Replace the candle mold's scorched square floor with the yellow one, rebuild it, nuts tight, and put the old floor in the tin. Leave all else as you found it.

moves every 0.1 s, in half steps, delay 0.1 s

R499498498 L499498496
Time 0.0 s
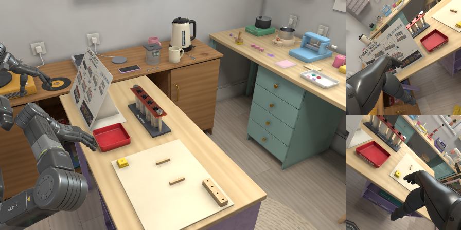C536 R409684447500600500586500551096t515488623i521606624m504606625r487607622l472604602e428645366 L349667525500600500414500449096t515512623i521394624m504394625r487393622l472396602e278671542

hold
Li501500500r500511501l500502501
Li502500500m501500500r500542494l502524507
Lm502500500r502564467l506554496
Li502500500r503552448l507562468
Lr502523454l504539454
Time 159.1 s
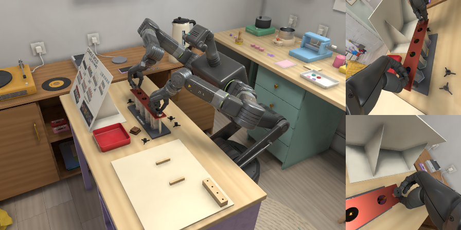C536 R451693584499600500407499537010t512535624i524562626m507559624r490542559l479541553e467641650 L483693524500600501594500467000t520456620i522445623m506438624r490457556l478459551e571667473

Rt503501500i499497499m500499500r500500502
Rt503506499i499495499m500497500 Lt498488495i499506498m500511496
Rt504513496i499491497m499494498r500500499l501500499 L504500493500496500500t497492497i499504499m499508497r499500501l500500501
Rt504520493i498488496m499491496r499501497l500501498 L506500490500492500500t496505501i500495501m499500499r500502503l501501503
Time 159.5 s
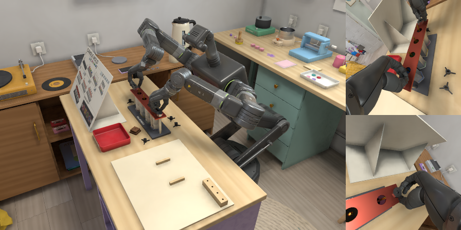C536 R451694584499600500407499537007t513536623i524561625m506556624r490541561l478540556e467641650 L483693524500600501594500467000t520455621i523445623m506439625r490457556l478459551e571667473

Rt504514495i499491497m499495498l501501498 L506502490500488500500t495519503i501486502m500491500r500502506l501502507
Rt504506498i499493498m500500501r500501497l500501498 L506502490500488500500t495523503i501484502m500489500r500502508
Rt503500500i499496499m500502501r500501497l500501498 L504502493500474500500t494525503m500489500
Rt503498501i499497499m501502501 L503502495500454500500t495519502m500495501r500500504l500501502
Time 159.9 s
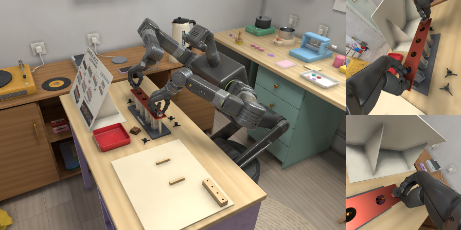C536 R451694584499600500407499537000t512542621i524559625m506554623r490542558l478541553e467641650 L483693523500600501597500478032t516476624i524430625m506428625r490460564l479461558e573666473

Rt503497502i499498500m500502501r500500499 L504502499499432498500t499505500l500500502
Rt503496502i500498500m500502501r500499502l501499501 L504500499499414498500t500498500m500501500e461436533
Rr500499503l501499502 L502500499500406500500t501495500m500501500
Rr500499503l501499503 L502500499501402502500
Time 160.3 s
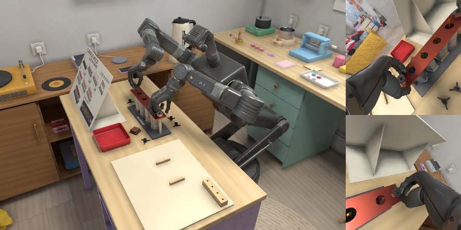C536 R451694584499600500407499537003t512539623i523559626m506556624r490542558l478541552e467641650 L484693523500600501597499525039t514481624i524428625m506427625r490460566l478461560e571660475

Rt502498501r500499503l500499503 L502502499501400502500e425430561
Rm500500501r500499503 L504502499500400500500
Rl500499502 L506502498500400500500m500504499
Rt502499500r500500502 L504502499500402500500m500506499e417454576
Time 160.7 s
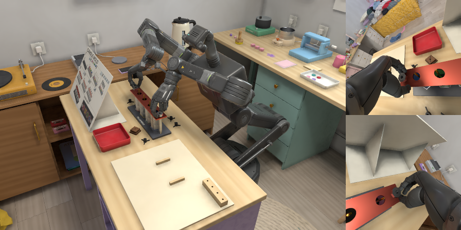C536 R451694584499600500407499537006t513537624i524559626m506556625r490541562l478540556e467641650 L483693522499600500549500587038t515479624i524428625m507424626r490460566l478461560e557646488

Rl501500501 L504502501499402498500m500507498
Rl501500501 L505502503501402498500e427462583
Rm500501500r500500501 L505502503502410499500m499507498e440464580
L505500503500424500500i500501500m499505499e454464576
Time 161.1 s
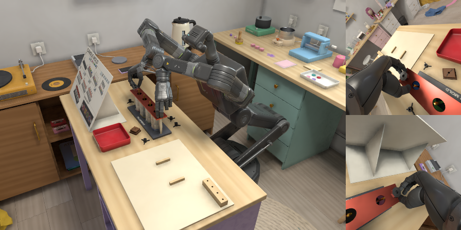C536 R451694584499600500407499537006t514536624i524559626m506556625r490541563l479539557e467641650 L483693522499600499483501598038t515479624i524426626m507425626r490460566l478461560e546639501

L505502503502446499500t500494500m499502499e465474563
L503502503502468499500t500488500m500500499
Rr500500501l500500501 L502504501502486499500t500496499i499504499m500502499
L502502499t501491497i498509498m500506499r500500498l500500498
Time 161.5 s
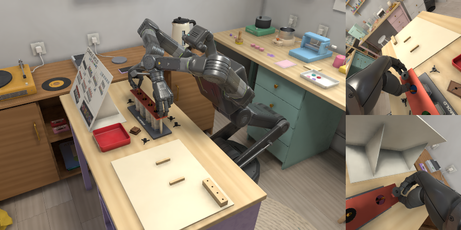C536 R451694584499600500407499537007t514536624i524559626m506557625r490541564l479539558e467641650 L484693522499600499457501590031t515472625i525424626m506427625r490460566l478461560e543636507

L502502499t502485494i498514497m500511497r500500497l501500497
Lt502479492i498516496m500512496
Lt502485494i498515497r500500497l501499497
L501502504502506501500t502484494i498517496m500512496r500500497
